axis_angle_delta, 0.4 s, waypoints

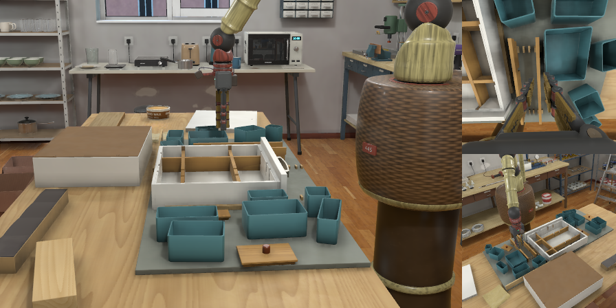R 469 -450 125, 0 1 -100, -31 -95 -1, 23. Base. Camera 1141 1201 509, -38 -89 -27, -92 39 0

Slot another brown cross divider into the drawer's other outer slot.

position: -5.7 2.1 -2.4; rotation: -0.47 -0.12 -0.88 1.1
base: 0.0 0.0 0.0
